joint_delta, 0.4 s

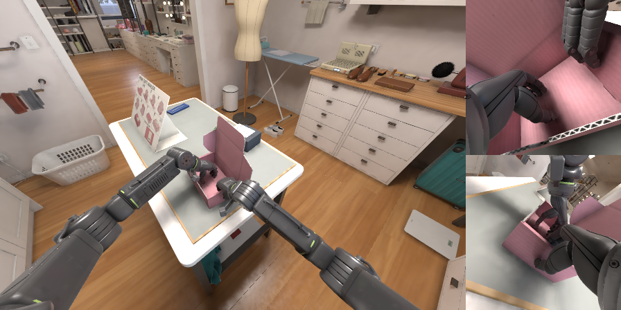R joints 29 15 -50 102 13 -63 24, 513 37 846, 18 11 -98, 82 53 21, 18, tips 13 27 103, 18 57 105, 3 58 105, -10 60 102, -23 56 92. L joints 49 26 -53 72 61 -57 -17, 609 106 824, -1 1 -100, -68 74 2, 41, tips 13 -12 105, 18 -66 105, 3 -66 105, -11 -67 102, -23 -68 92. Torso joints 727. Base. Head 0 43. Camera 136 0 1403, 74 0 -68, 0 -100 0

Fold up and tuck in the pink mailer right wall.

R496502501501497508501484t502518493i500487497m501492498r500497500l500499500 L500497497490500498497499t500499500i500501500m500500501r500500500l500501500 B500500500
